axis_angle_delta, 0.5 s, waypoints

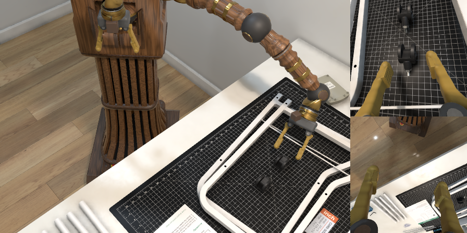R 362 42 1096, 0 0 -100, 0 100 0, 100. L 509 610 805, 60 -39 -70, -54 -84 0, 62. Camera 1299 253 1878, -65 -2 -76, -5 100 1

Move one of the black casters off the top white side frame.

right position: 0.0 0.1 0.1
left position: 2.3 -1.2 -3.0; rotation: 0.02 -0.77 0.64 0.2
